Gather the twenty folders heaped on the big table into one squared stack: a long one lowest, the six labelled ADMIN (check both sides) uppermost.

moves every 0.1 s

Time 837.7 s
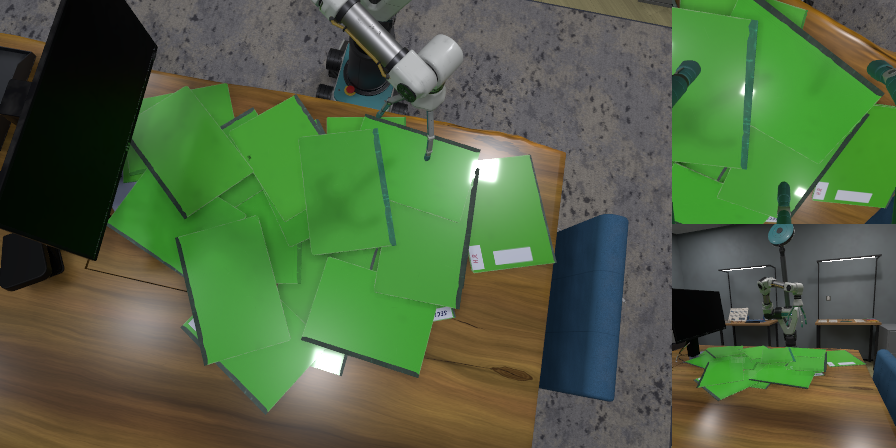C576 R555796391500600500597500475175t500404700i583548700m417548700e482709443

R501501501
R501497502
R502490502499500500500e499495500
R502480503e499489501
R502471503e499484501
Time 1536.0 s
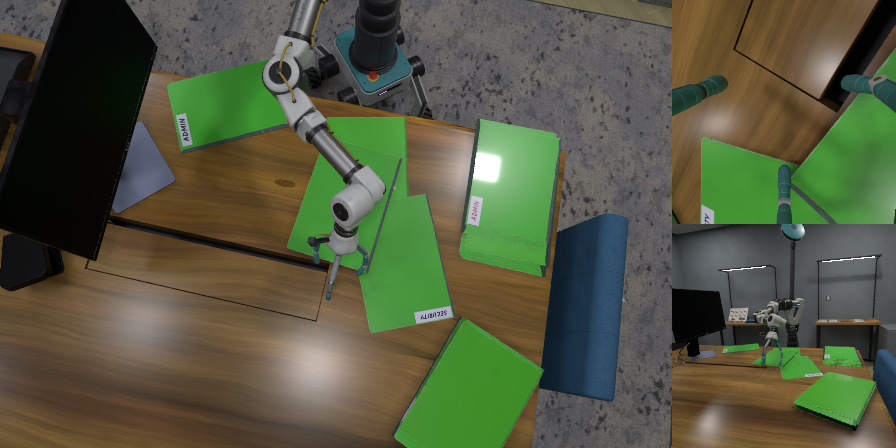C576 R503844298488588455526547585126t500431699i560535699m440535699e472781415

R501514500
R501506502
R502502508499501500500
R504500514
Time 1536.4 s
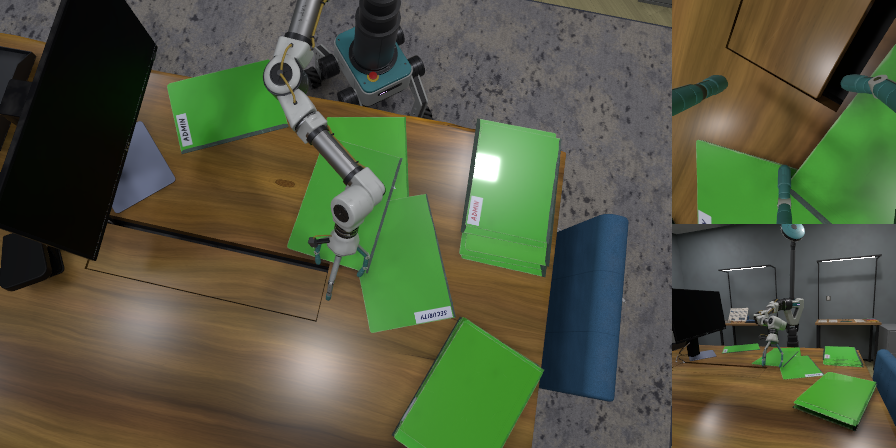C576 R503846299488588455528547584126t500431699i560535699m440535699e472782416

R506500521
R509500526
R510500533
R512500538
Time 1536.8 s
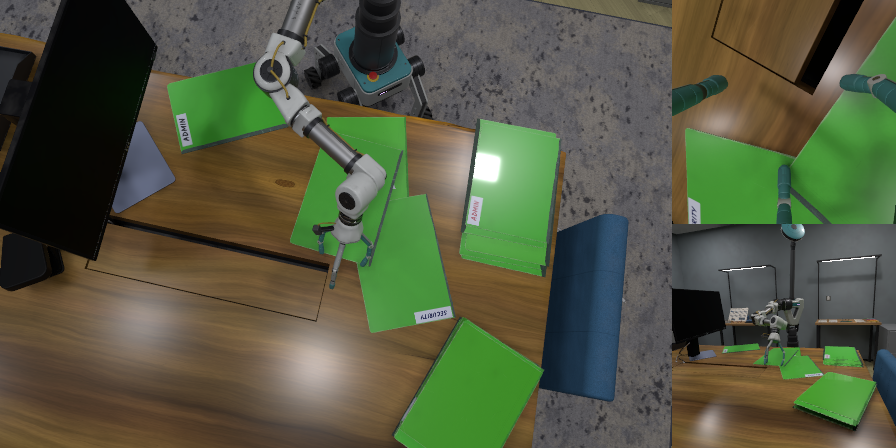C576 R506846308487588454528548583125t500431699i560534699m440535699e466783418

R513500541
R514500542501500501500
R514500542
R514500542i500502500e484496508
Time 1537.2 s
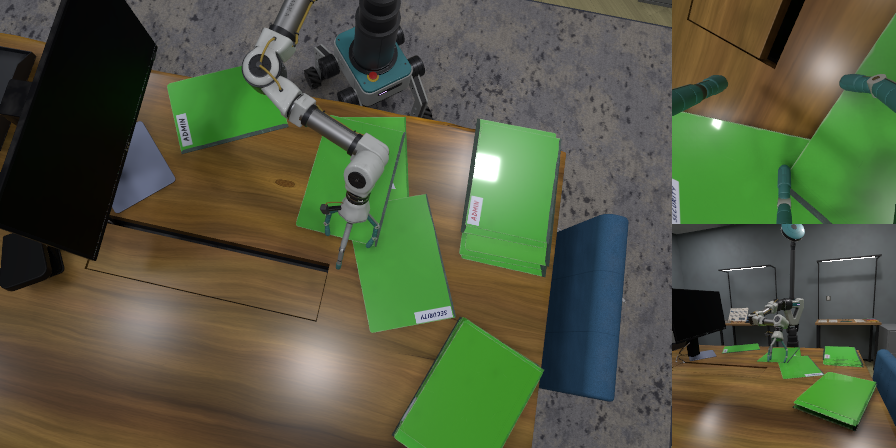C576 R511846321487588454527548584125t500431699i560533699m440535699e458784422

R513501543i501503501
R513501543
R514501542
R514501542
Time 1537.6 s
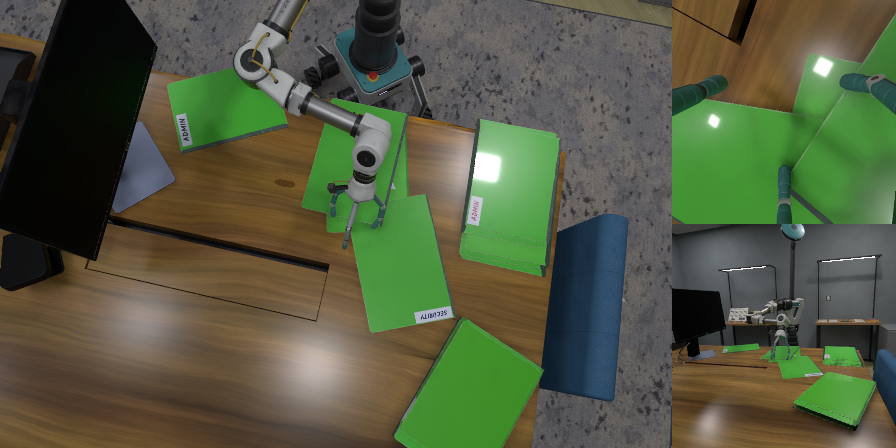C576 R515846335487588454527547584125t500431699i561534700m440535699e453783425

R514501542
R513501541i500504499
R511499534
R508496526
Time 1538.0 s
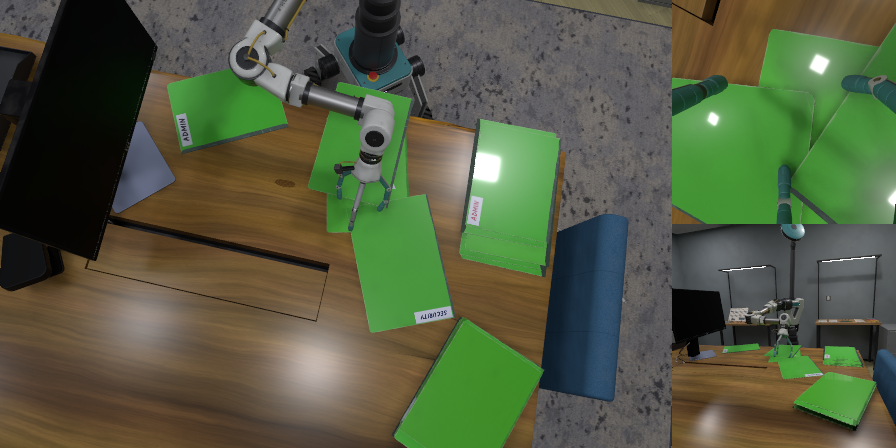C576 R519846348487588455527547584126t500431699i560536699m440535699e450783428

R506485518500499501500i500502500
R509475515499498502500i500501500
R526476521493493503500i500499500
R545486530486489504500i500498500
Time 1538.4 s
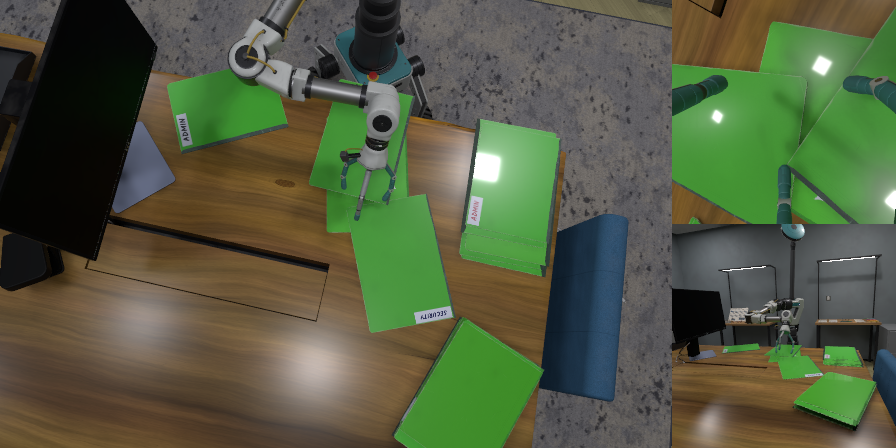C576 R524839354487586450522551583126t500431699i560537699m440535699e449782427

R560497538480485504500i500498500
R566503542477484504500
R569506544476483503500e532532493
R569507544476483502500e536533494
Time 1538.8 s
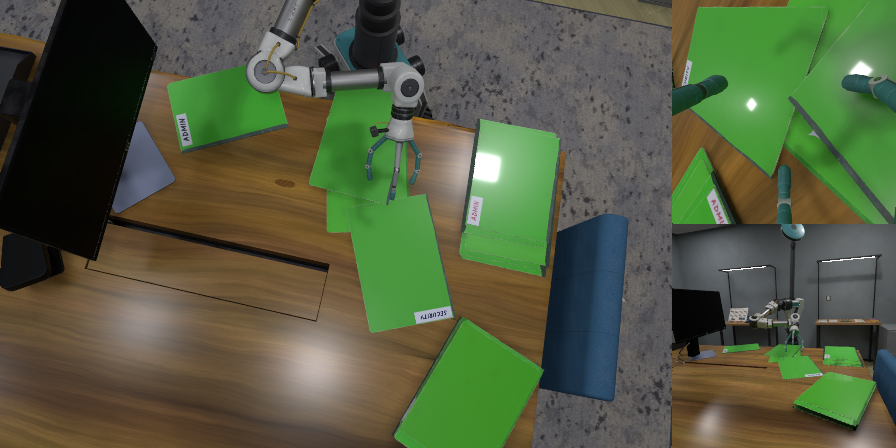C576 R546839366495569428505572569126t500431699i561535699m440535699e458791425

R567507542477483500500
R563507540478484499500
R552506533481486499500
R540504525485490499500
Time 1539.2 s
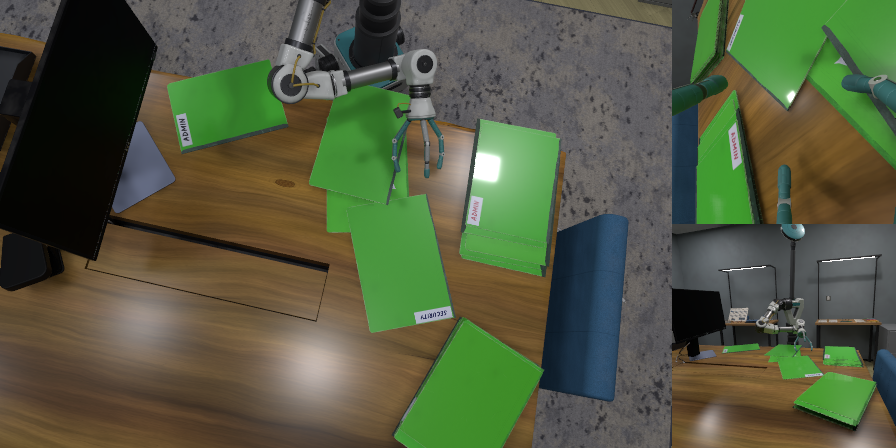C576 R567840377509550414495586550126t500431699i561535699m440535699e471803424

R524503515491494499500
hold
hold
R501500502
hold
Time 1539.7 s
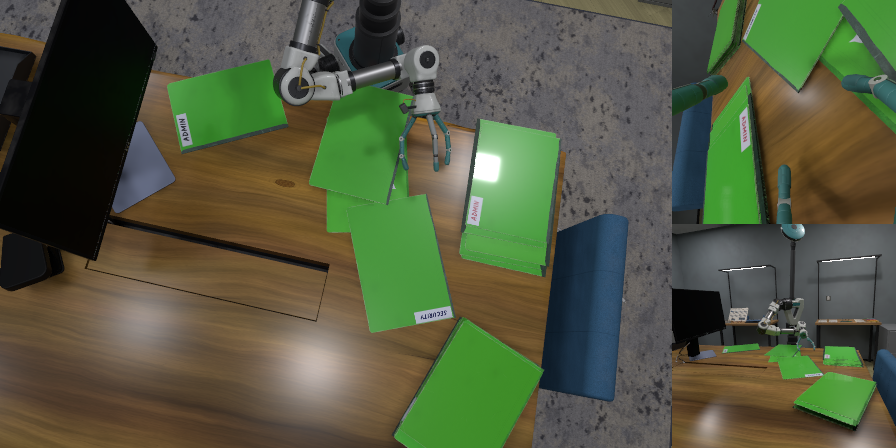C576 R572840380512545412494589545126t500431699i561535699m440535699e475806425

hold
B498502498
B493507492
B486515484
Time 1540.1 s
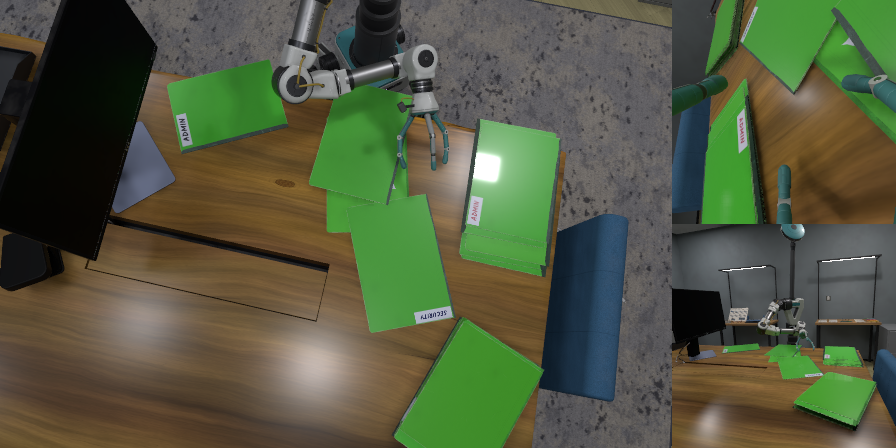C576 R569840381511546412495589545126t500431699i561535699m440535699e474806427

B478523476
B471531468
B466537461
B462542456
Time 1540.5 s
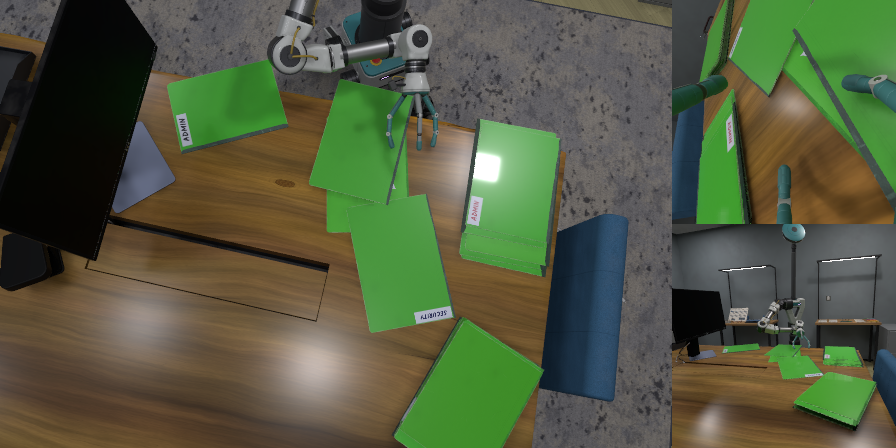C576 R560840398502546411499589546126t500431699i561535699m440535699e471806450

B459545453
B457547450
B456548449
B456548449
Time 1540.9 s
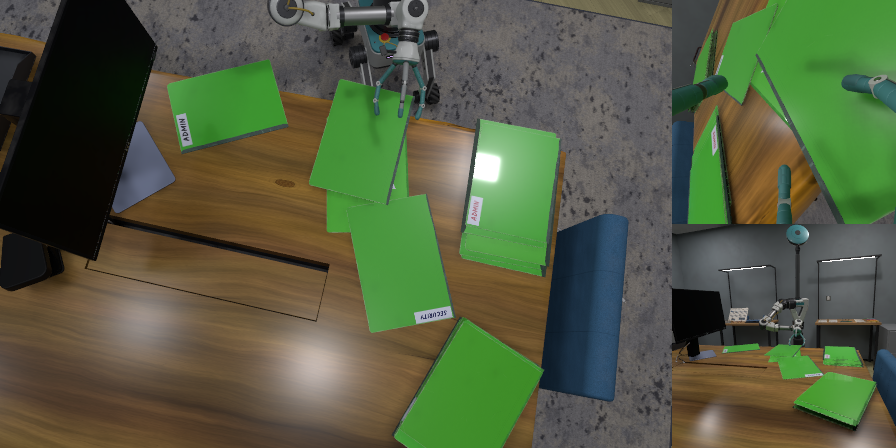C576 R549840423488545412506589545126t500431699i561535699m440535699e469806488

B458546451
B461543455
B465538460
B471532466
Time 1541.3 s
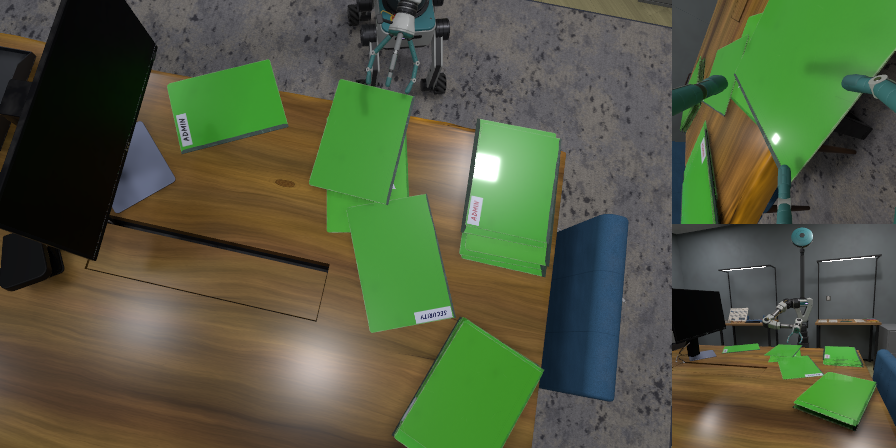C576 R543839447476545414512589544126t500431699i561535699m440535699e471806523

R499501500 B477525473
B483518480
B490510489
hold
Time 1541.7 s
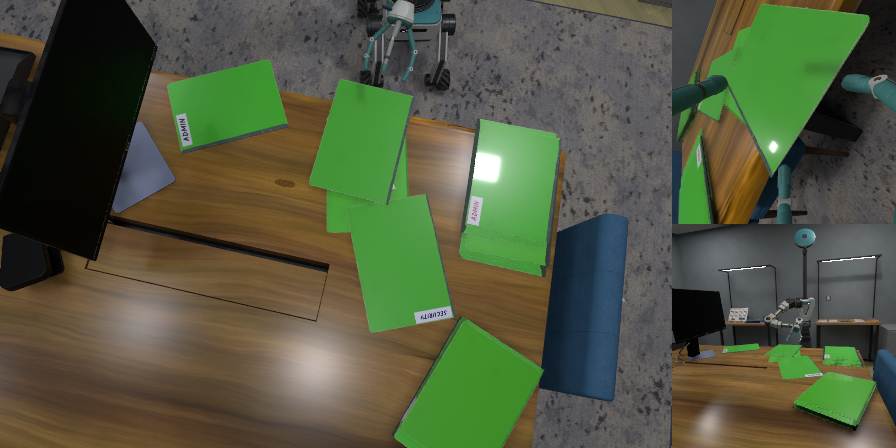C576 R541839455472545415514589543126t500431699i561535699m440535699e473806539

hold
hold
hold
hold
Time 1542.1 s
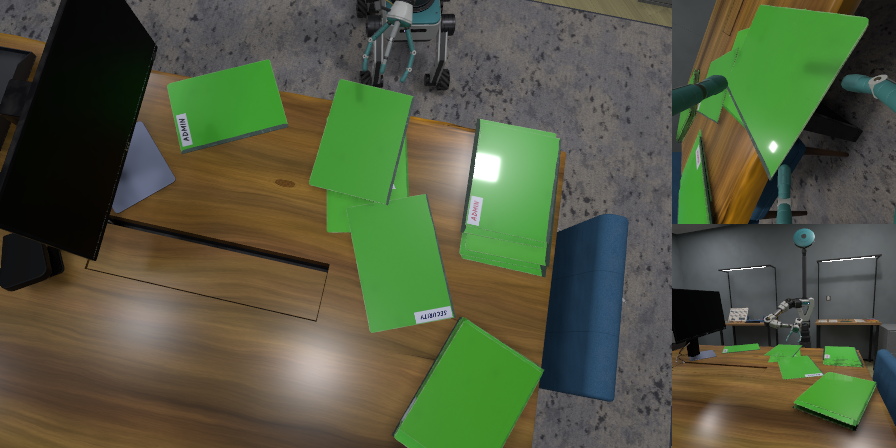C576 R540840455472546415515589543126t500431699i561535699m440535699e473806539

hold
hold
hold
hold
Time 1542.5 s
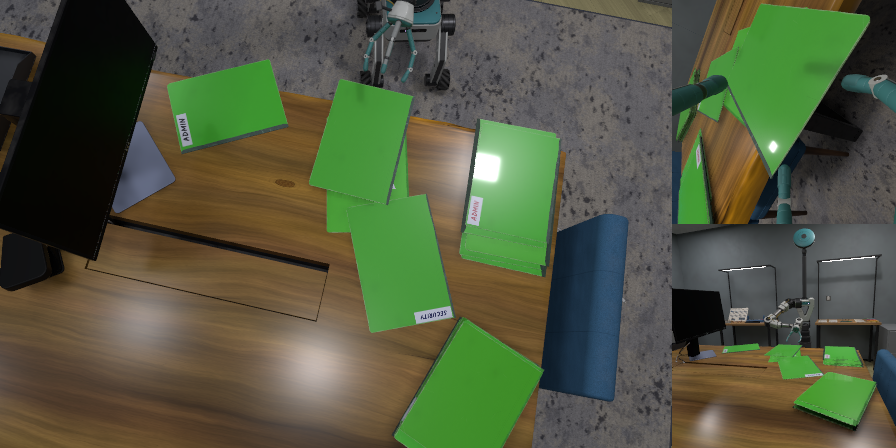C576 R540840455472545415514589543126t500431699i561535699m440535699e474806538

R498512502496499501500t500502500i498499500m502498500
R496524503492497502500t500508500i494496500m507496500
R493535505489496504500t500513500i489494500m511493500
R492538503488495504500t500512500i489494500m511493500
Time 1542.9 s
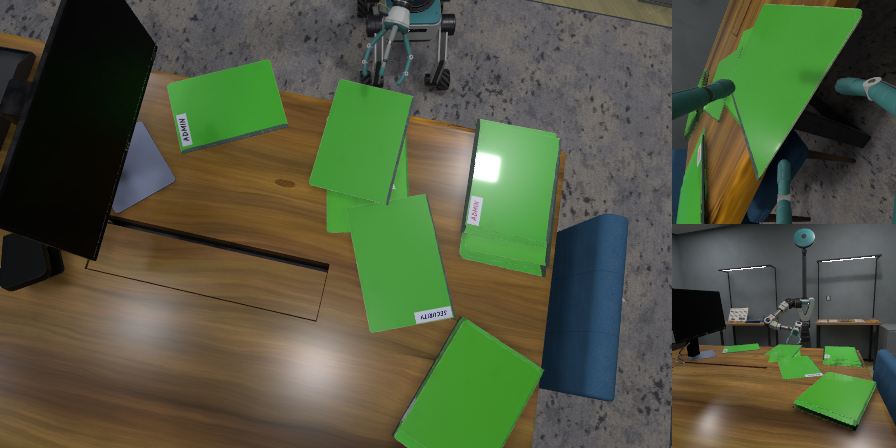C576 R539847455473537411511593536106t500441699i553531699m449530699e473808541

R492532497490496503500t500512500i489494500m511493500
R492522489493497502500t500512500i490493500m511494500
R493511483t500512500i490493500m511494500
R494505480t500511500i490494500m509495500
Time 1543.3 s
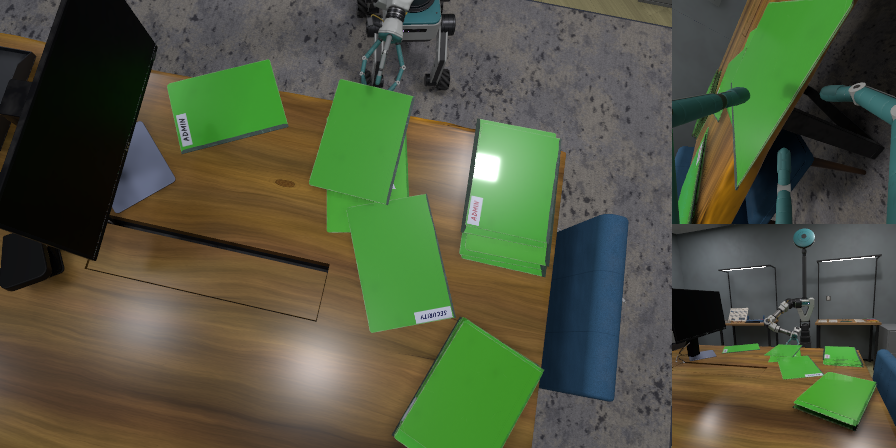C576 R536853451475529408508596528076t500456699i540523699m462522699e472810544

R494501478t500505500i496498500m504497500
R495500479t500503500i496498500m503498500
R496497482t500503500i496498500m504498500e498491493
R497494486t500510498i488493498m512493498
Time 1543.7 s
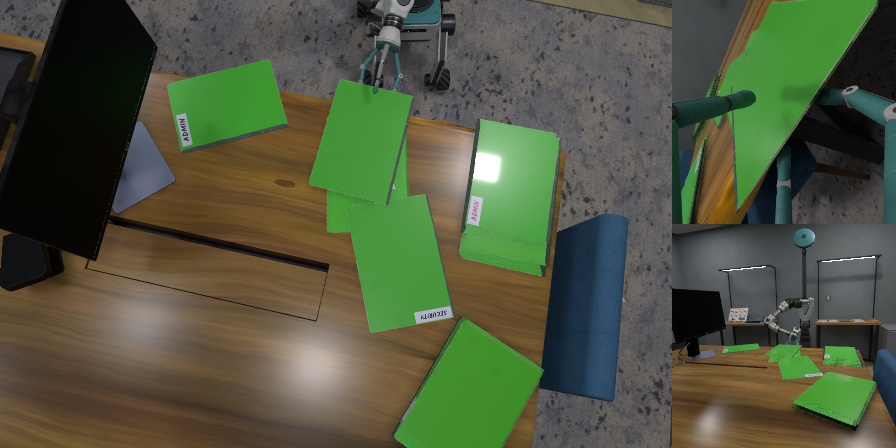C576 R534853444475529408508596528064t500462699i534520699m467519699e472809543

R498491492t500501500i498499500m502499500
R500490497t500497501m497502501
R501492500t500494501i505503501
R501495500
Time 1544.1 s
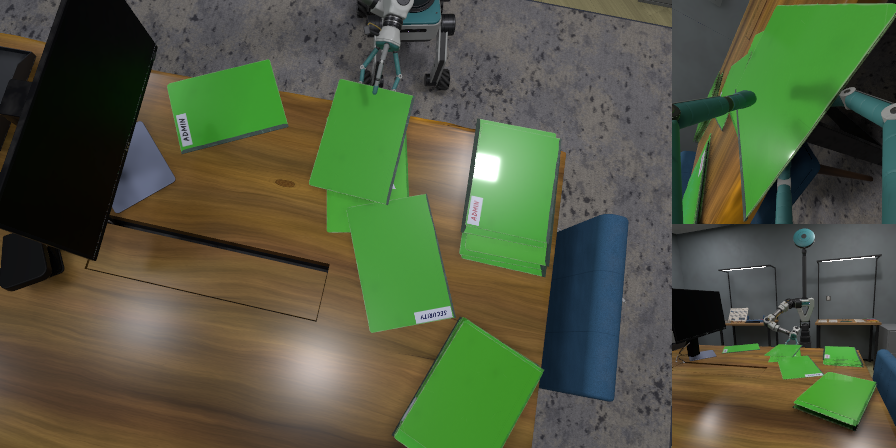C576 R534850443476530408508596529064t500461700i533520699m467519700e471807542

Rm499500500
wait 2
Ri501499500
hold
Rt500511501
Rt500518498
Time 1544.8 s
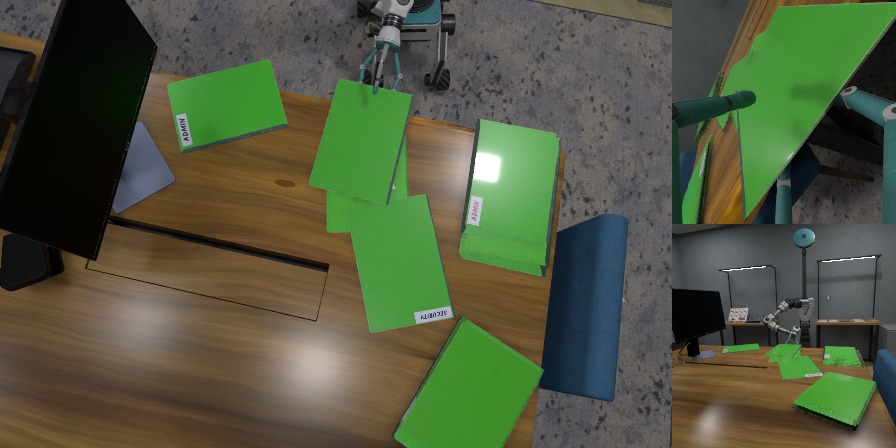C576 R534850443476530408508596529064t500463700i534520699m466519700e471807542

Rt500522495
Rt500521494
Rt500520493
Rt500517495
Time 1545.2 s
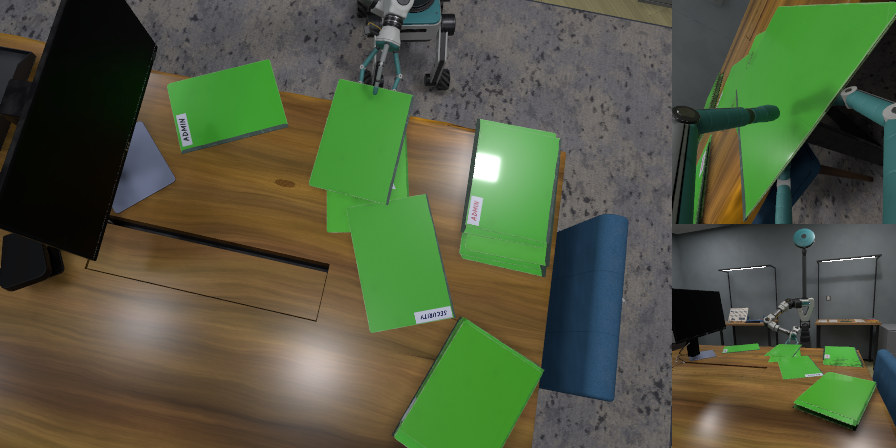C576 R534850443476530408508596528045t500492693i534520699m466519700e471807542

Rt500515495
Rt500513497
Rt500513496
Rt500513496
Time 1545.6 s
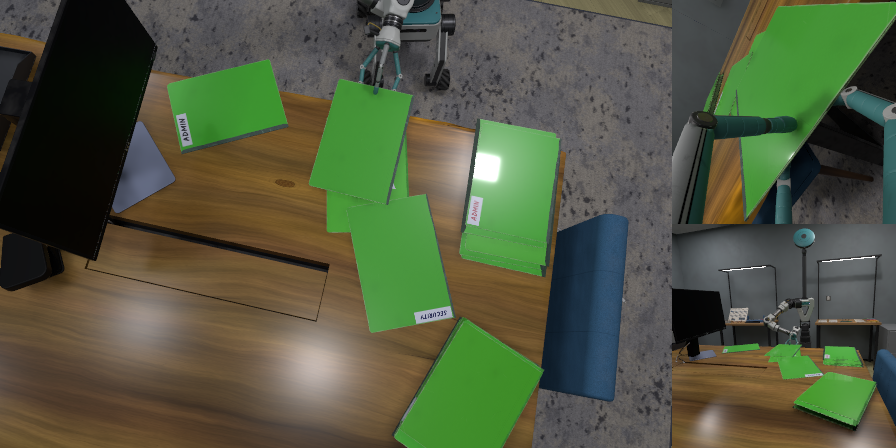C576 R534850443476530408508596529046t500509688i534520699m466520700e471807542

Rt500513495
Rt500514494
Rt500515491
Rt500517489
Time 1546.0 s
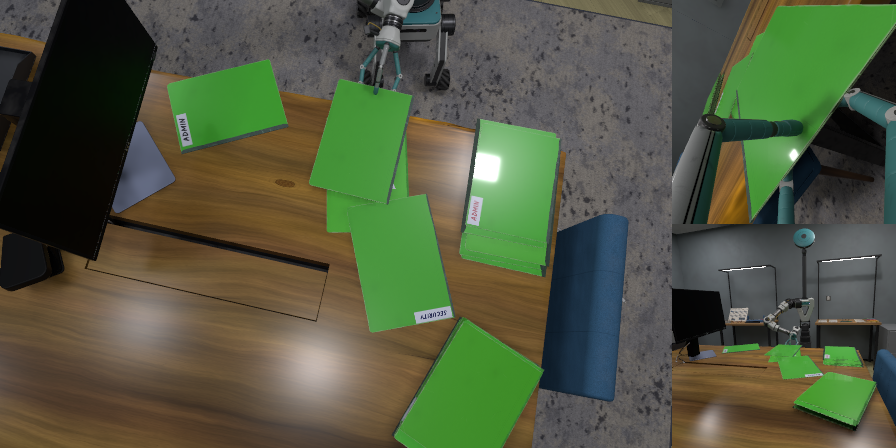C576 R534850442475529408508596528053t500515687i534524699m466524700e471807541

R501500501t500518488
R501493501t500518487
R501483501499500501500
R499469500497501501500
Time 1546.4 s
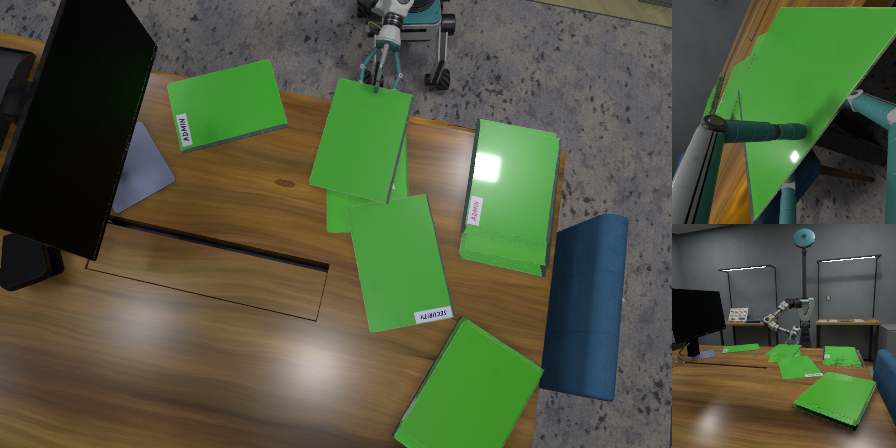C576 R534848442475529408508596528059t500520684i535527699m466527700e471806541

R495458497495502502500
R482455486495508502500
R468457473496515502500e502484486
R457460463496520502500
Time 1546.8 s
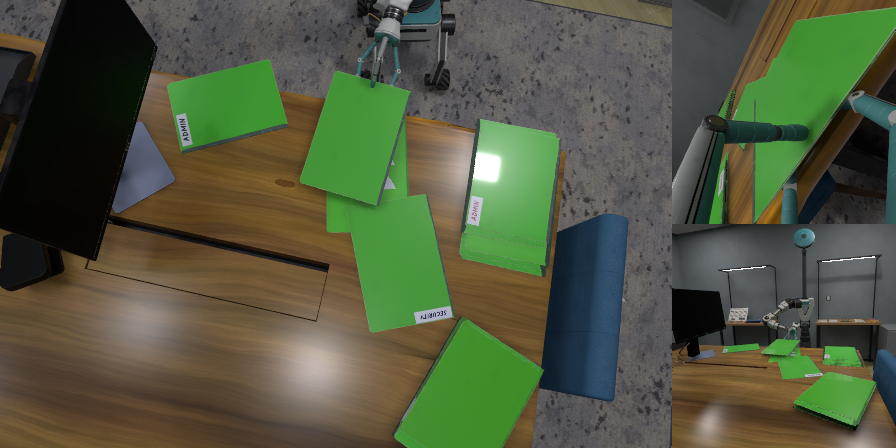C576 R528833438468524408508597523061t500521683i535529700m466529700e470802539

R452462458497523502500
R449466457498524501500
R448470455498524501500
R446481454498524501500
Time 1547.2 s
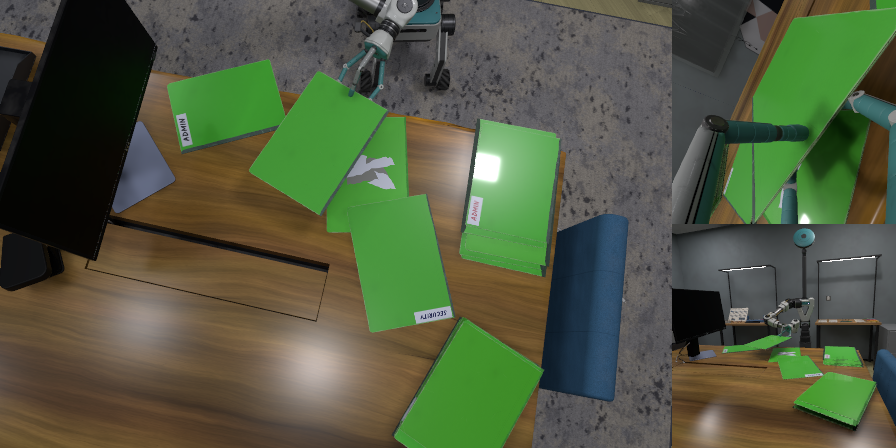C576 R510821424444522420512598518061t500521683i535529700m466529700e475799532

R445493453498525501500
R445506454499525501500e535496471
R449515457499523500500
R458516465499518500500
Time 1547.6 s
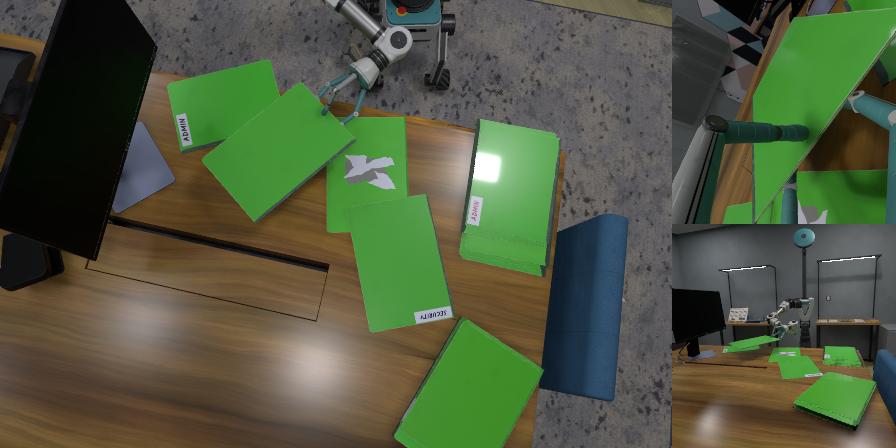C576 R490822409424521439516598513061t500521683i535529700m466529700e487798522

R469514474499514500500
R482509486
R492504494
hold
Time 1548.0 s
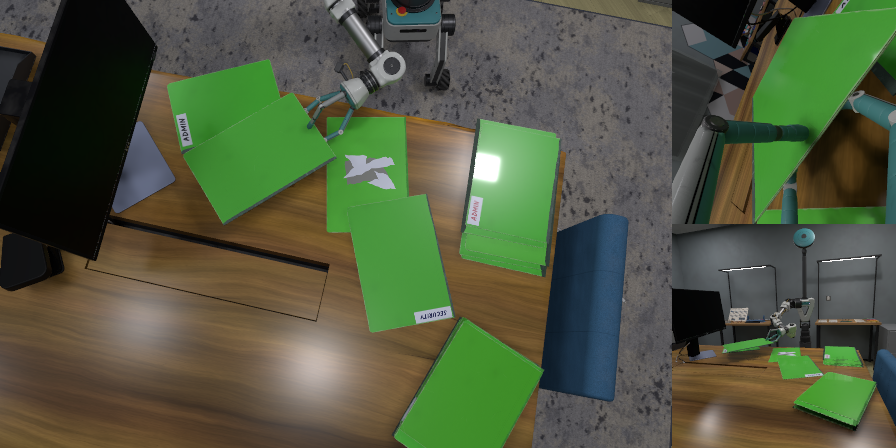C576 R481825403417521449518598511062t500521683i535529700m466529700e495798517

hold
hold
hold
hold
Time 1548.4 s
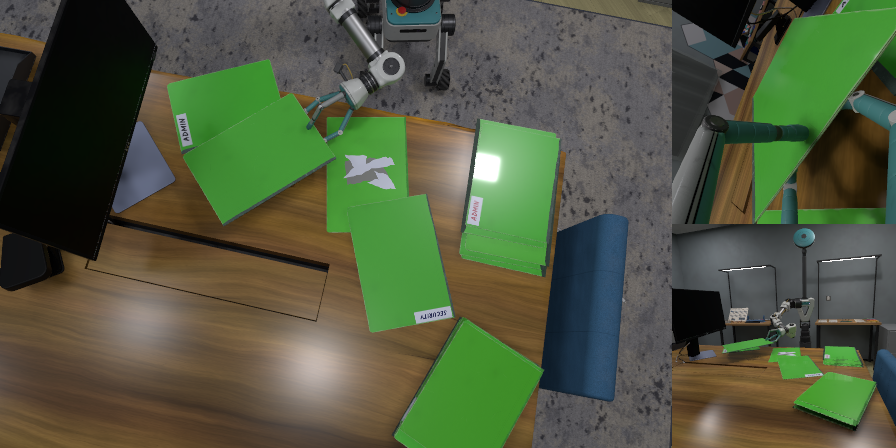C576 R481825402417521448518598511062t500521683i535529700m466529700e495798517

hold
R502499502
hold
hold
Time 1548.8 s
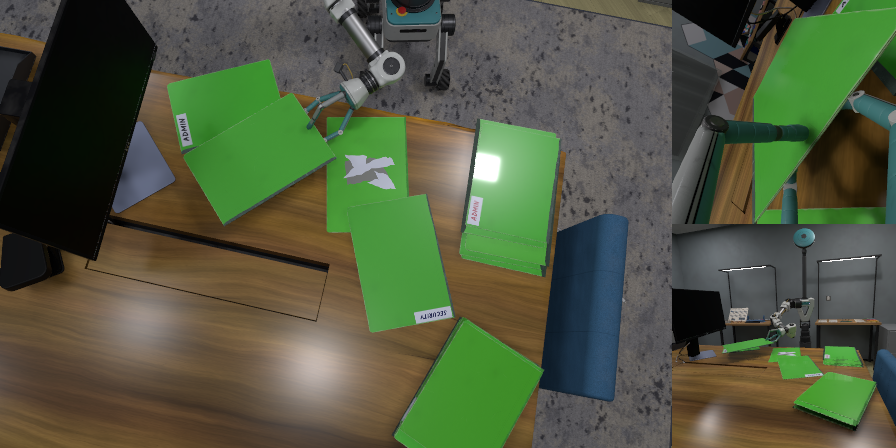C576 R481825403417521448518598511062t500521683i535529700m466529700e495798517

hold
hold
B504500502
B512500506
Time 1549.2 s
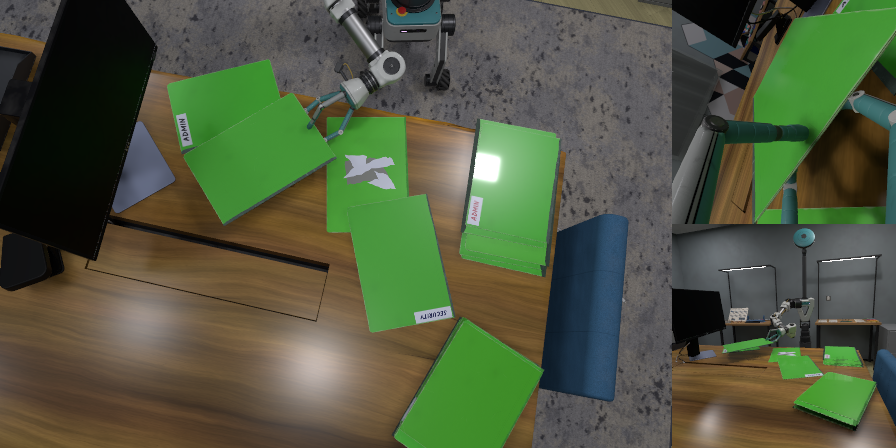C576 R481825402417521448518598511062t500521683i535529700m466529700e495798517

R501500500500500501500 B520500510
B528500513
B535500517
B542500520
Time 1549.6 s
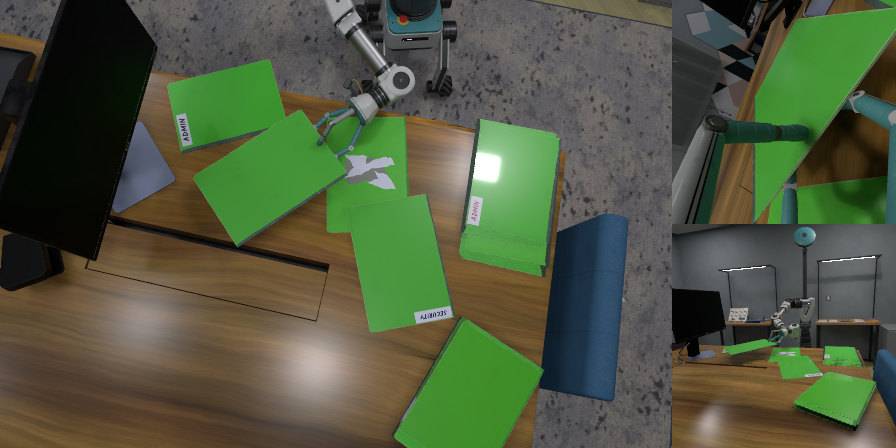C576 R490825387419521445517598512062t500521683i535529700m466529700e499798502

B549500524
B555500527
B559500529
R501500501 B563500530
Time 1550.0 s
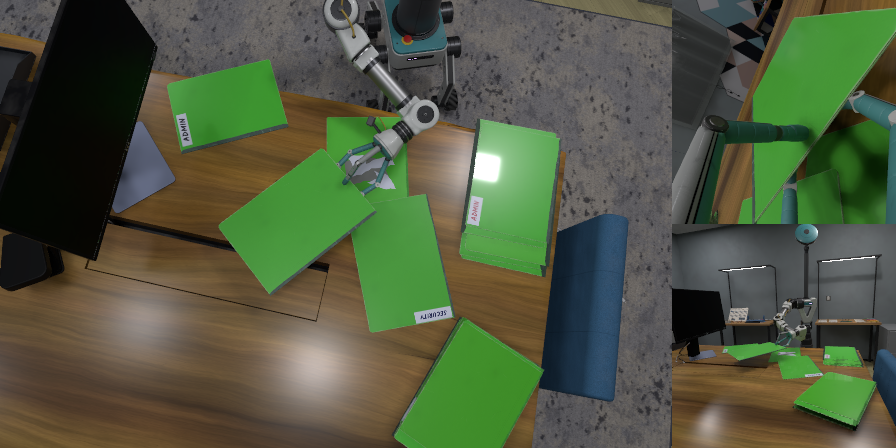C576 R509825356424521439516598513062t500522683i535529700m466529700e510798472

B566500532
B568501534
B569501534
R501499502499500501500 B570501534
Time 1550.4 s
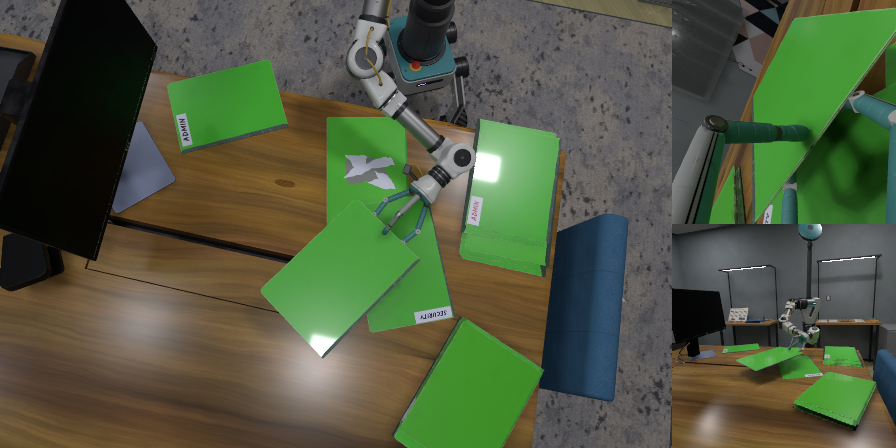C576 R537825320430521431515598515062t500521683i535529700m466529700e526798435

B569501534
B567501533
R501499502 B565500532
B561500530
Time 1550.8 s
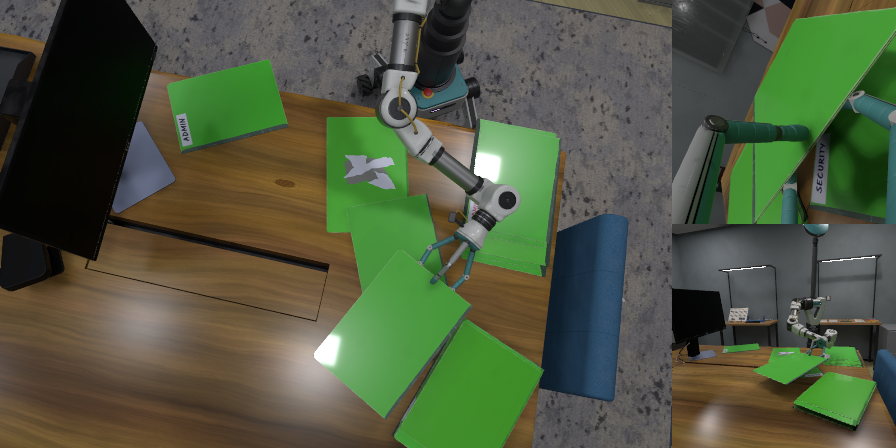C576 R569825287438520425513598516062t500521683i535529700m466529700e546798400

B557500528
B552500525
B546500522
B538500519
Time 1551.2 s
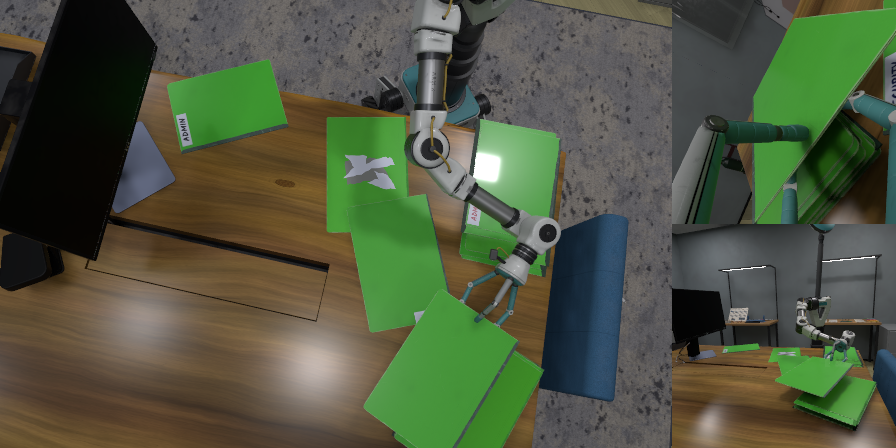C576 R596826263444520420511598517062t500522683i535529700m466529700e564798374

B531500516
B524500512
B516500508
B508500504
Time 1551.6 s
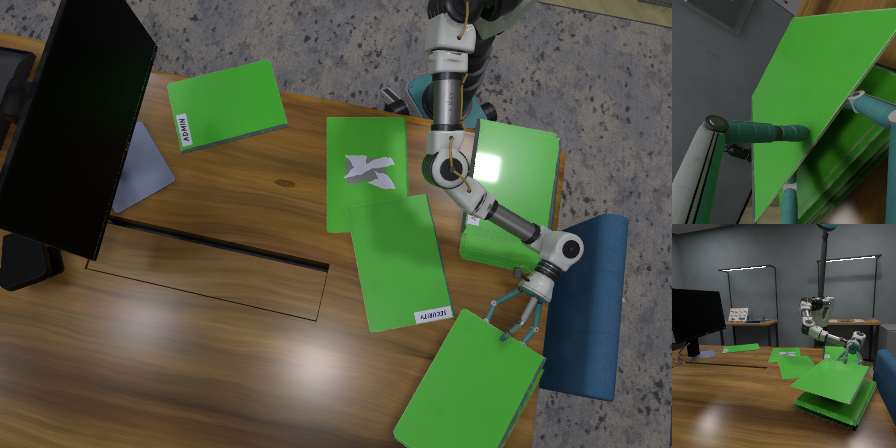C576 R610826253447520418511598517062t500522683i535529700m466529700e573798363

hold
hold
hold
hold
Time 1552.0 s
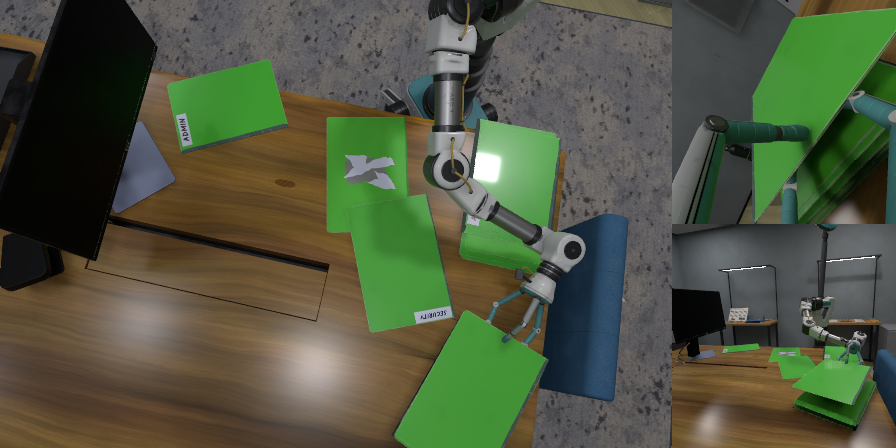C576 R610825252447520418511598517062t500522683i535529700m466529700e573798362

hold
hold
R502507498
R504515495500500500500
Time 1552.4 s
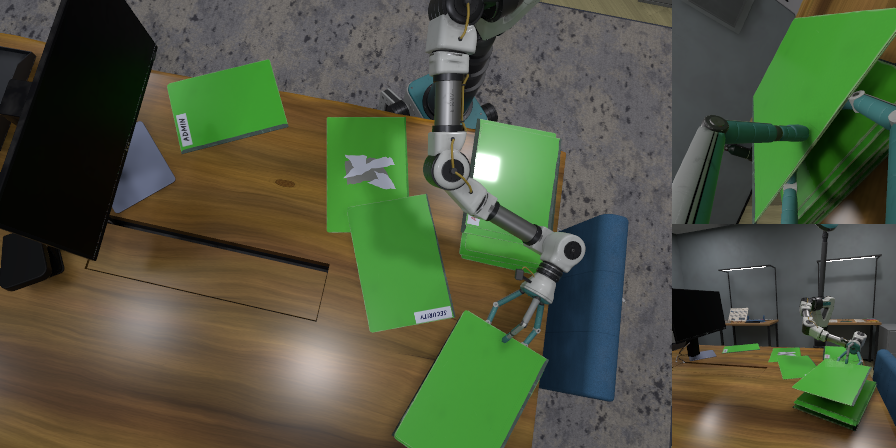C576 R610826252447520418511598517062t500522683i535529700m466529700e574798362

R505523493500501499500
R505525493
R504523496
R502518499500500500500
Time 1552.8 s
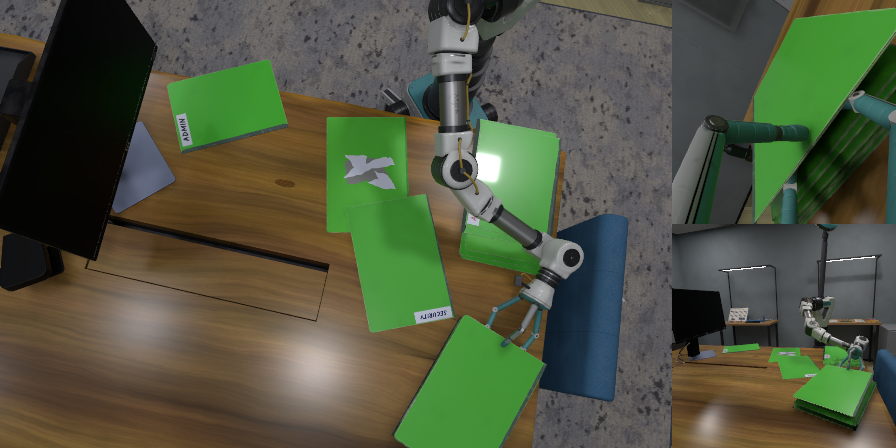C576 R612834249447521418512598518062t500522683i535529700m466529700e580801363

R501511501
hold
hold
hold
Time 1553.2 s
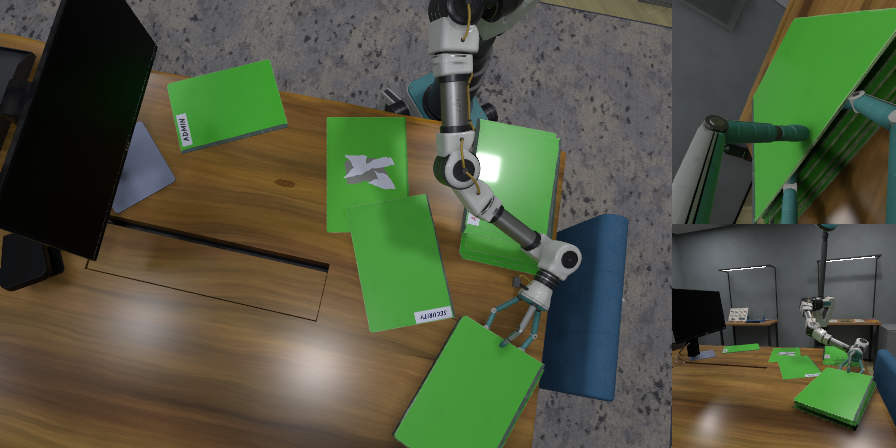C576 R612837249447522418512598518062t500522683i535529700m466529700e581802364

hold
Rt500481510i507504500m493504500
Ri511506500m489506500
Rt500481510i514508499m486508499
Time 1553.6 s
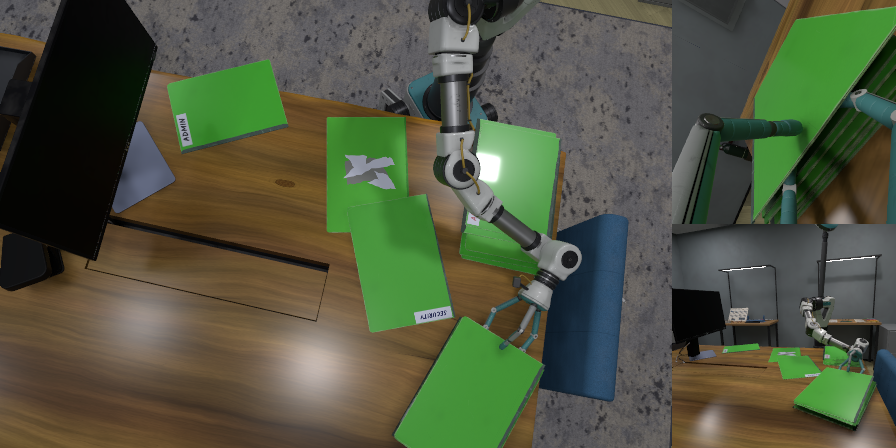C576 R612837249447522418512598518060t500508690i540531700m460532700e581802364

R500500501500500500500t500479508i507505499m497502499
Rt500484507i499500500m505497500
Rt500490505i491496501m513493501
Rt500499501i490496500m515492500
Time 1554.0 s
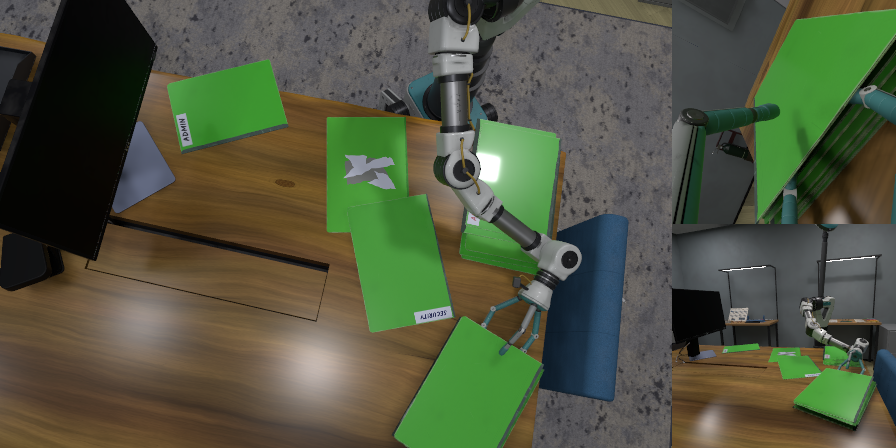C576 R612837249447522418512598518066t500488699i544534699m460533700e581802364

Rm515491500
Rm509494500
Rm499499501
Rm487505500
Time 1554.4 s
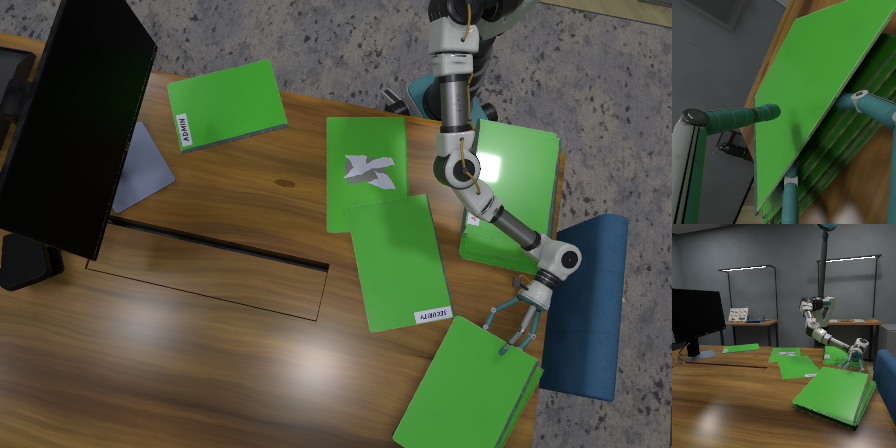C576 R612837249447522418512598518051t500489699i537531699m473526700e581802364

Rm482507500
Rm482507499
Rm484507498
Rt500486501i490488500m515484499
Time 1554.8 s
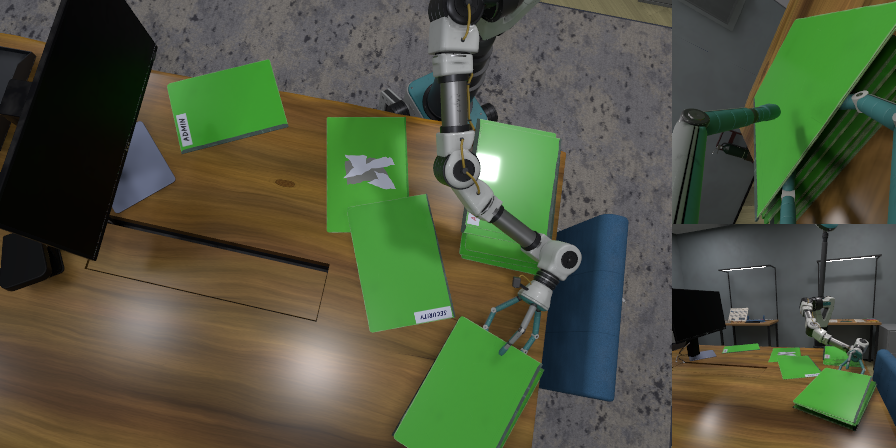C576 R612837249447522418512598518066t500489699i537531699m452534700e581802364

R500498501506500496500t500472501i493489501m516485500
R499497499514500491500t500469500i500491500m510489500
R498494497521500487500t500475500i512500501m493502500
R497493497524500485500t500484500i515505500m486506500
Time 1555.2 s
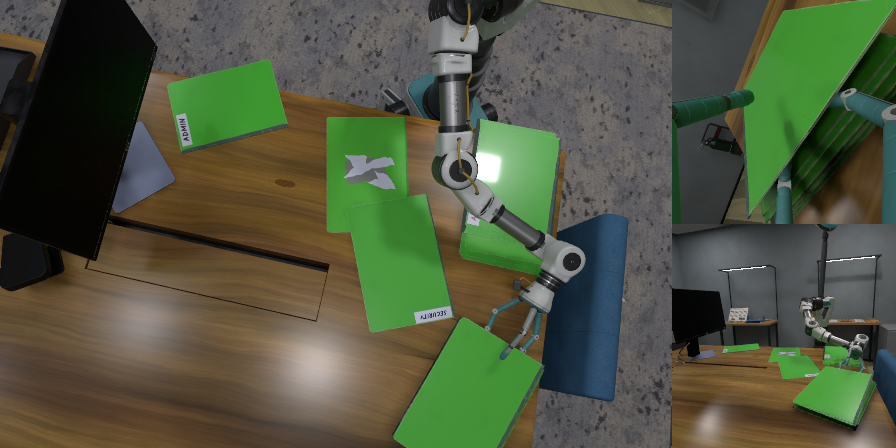C576 R612837249449536422520593530072t500456699i535521700m463522700e579799363

R502494503521499486500t500491500i513506500m490505500
R507494511515499490500i509505499
R512493518510500493500i506503499m500501500
R514490522508500495500i501500500
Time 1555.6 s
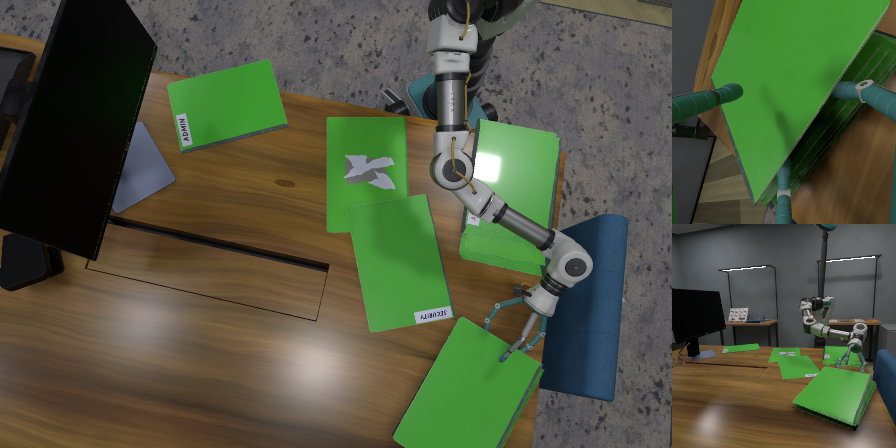C576 R613837252456557431531582548096t500447700i549528699m453527700e576795361

R514478522507500495500i498499500
R512464520506500496500i497499500m500499500e498482493
R510459517505500496500i498499500
R508463513505500497500
